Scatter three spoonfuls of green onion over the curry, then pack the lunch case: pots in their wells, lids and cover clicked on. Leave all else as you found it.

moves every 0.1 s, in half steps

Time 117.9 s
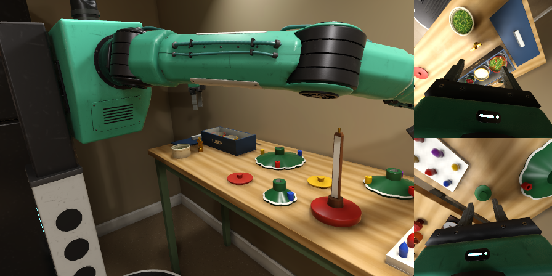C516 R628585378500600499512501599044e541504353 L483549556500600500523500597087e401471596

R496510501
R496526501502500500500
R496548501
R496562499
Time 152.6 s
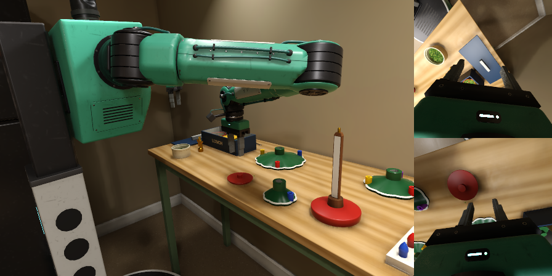C516 R517583474500600501448500586044e553508390 L452549595500600500523500597087e359478599

R498514402
R499510426
R500506451
R499502477
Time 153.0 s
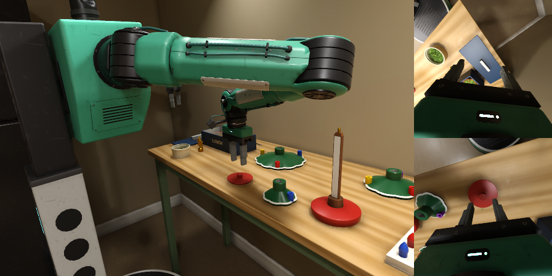C516 R517585457500600501449500586044e550508373 L452549595500600500523500597087e359478599

R500500492
hold
L498498498
R498498500
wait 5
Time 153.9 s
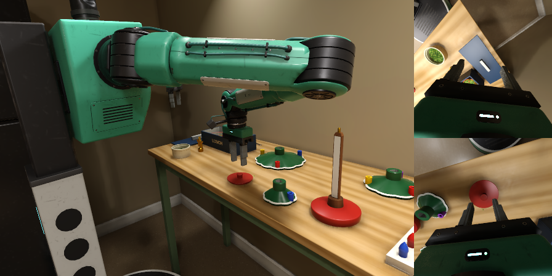C516 R517585457500600500448500586044e549508373 L452549595500600500523500597087e360478599

R500500500 L499498496
hold
R498500500
hold
hold
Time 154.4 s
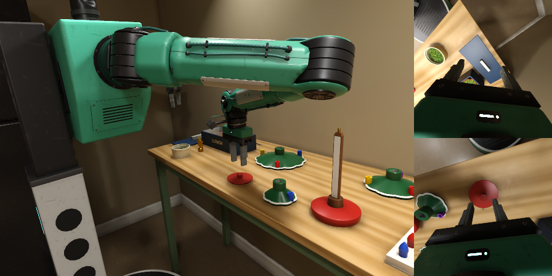C516 R517585458500600500448500586044e550508373 L452549595500600500523500597087e360478599

R500510500
R500526502500502500500
R502548502
R502562502e503520517
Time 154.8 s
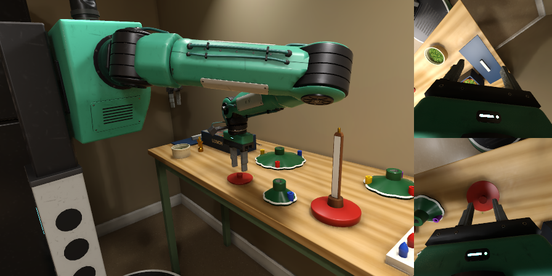C516 R518593458500600500449500586044e550511374 L452549595500600500523500597087e360478599

R500556500e503516517
R498536500500500500500e500516510
R498516498
R498504498
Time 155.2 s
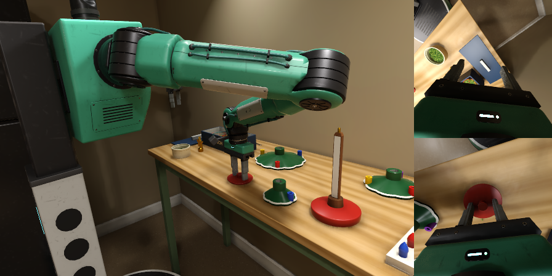C516 R518599458500600500449500586044e550514376 L452549595500600500523500597087e360478599

hold
R498502498500500500460
R498502498500500500460
R498502498500500500461
